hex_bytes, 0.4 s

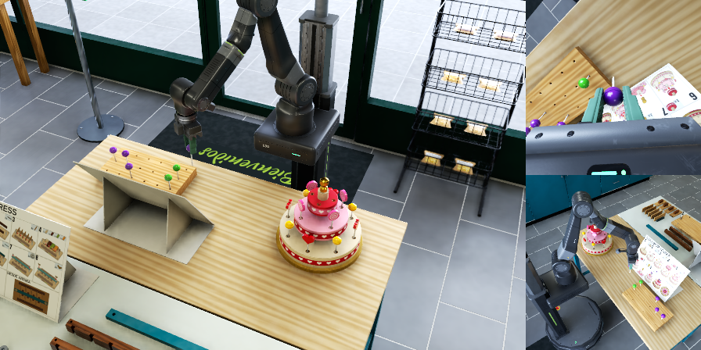R -258 1123 1449, -1 100 -1, 54 0 -84, 27. Base. Camera 1346, -1 65 76, 100 1 0

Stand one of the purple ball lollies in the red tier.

B73B5A6F97F38056A0FF4800800800
